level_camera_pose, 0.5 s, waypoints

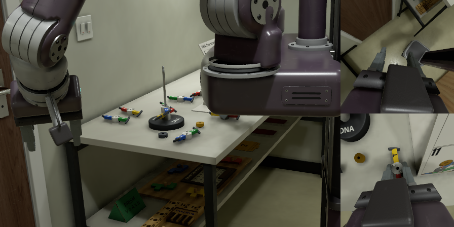R 174 527 1689, -54 80 27, 46 1 89, 30. L -201 252 726, -14 80 59, 97 1 22, 60. Base. Camera 1350, -2 29 96, 100 6 0
R544632672446580527546501589030 L450563431486580559597501522060 B500500500

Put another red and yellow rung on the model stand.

R533611673446579529551503586000
